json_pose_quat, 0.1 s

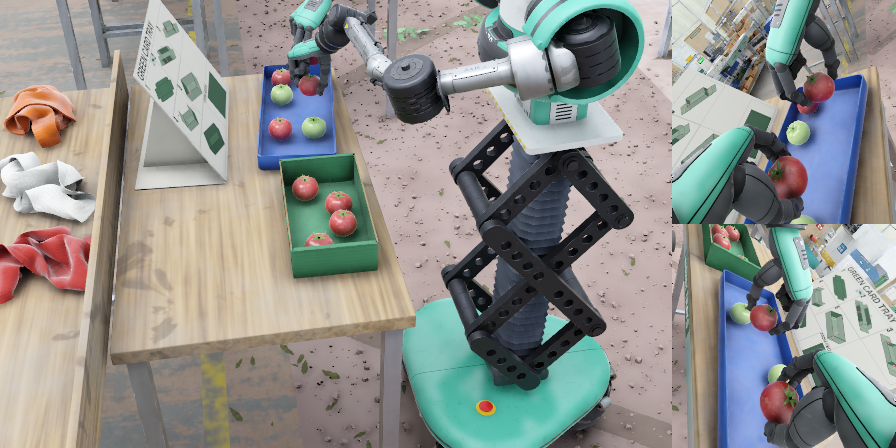R 400 -435 102, 10 -1 -99, 70 71 6, 44, tips 15 16 124, 23 75 125, 6 75 125, -10 40 58, -21 40 53. L 424 -288 100, 9 1 -100, -63 77 -6, 43, tips 15 -17 124, 24 -75 126, 6 -75 125, -10 -40 59, -21 -40 53. Base. Camera 617 1382 1003, -11 -78 -61, -99 16 -2
{"right": {"position": [0.400, -0.435, 0.102], "rotation": [0.048, 0.379, 0.924, 0.015], "gripper": 0.044, "thumb": [0.015, 0.016, 0.124], "index": [0.023, 0.075, 0.125], "middle": [0.006, 0.075, 0.125], "ring": [-0.010, 0.040, 0.058], "little": [-0.021, 0.040, 0.053]}, "left": {"position": [0.424, -0.288, 0.100], "rotation": [0.046, -0.336, 0.941, -0.013], "gripper": 0.043, "thumb": [0.015, -0.017, 0.124], "index": [0.024, -0.075, 0.126], "middle": [0.006, -0.075, 0.125], "ring": [-0.010, -0.040, 0.059], "little": [-0.021, -0.040, 0.053]}, "base": [0.000, 0.000, 0.000]}

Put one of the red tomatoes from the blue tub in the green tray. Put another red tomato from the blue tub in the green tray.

{"right": {"position": [0.411, -0.377, 0.112], "rotation": [0.048, 0.371, 0.927, 0.014], "gripper": 0.029, "thumb": [0.016, 0.027, 0.122], "index": [0.023, 0.071, 0.124], "middle": [0.006, 0.068, 0.124], "ring": [-0.010, 0.041, 0.057], "little": [-0.021, 0.041, 0.051]}, "left": {"position": [0.425, -0.233, 0.111], "rotation": [0.043, -0.336, 0.941, -0.012], "gripper": 0.029, "thumb": [0.016, -0.027, 0.123], "index": [0.024, -0.070, 0.125], "middle": [0.006, -0.070, 0.124], "ring": [-0.010, -0.041, 0.057], "little": [-0.021, -0.041, 0.052]}}
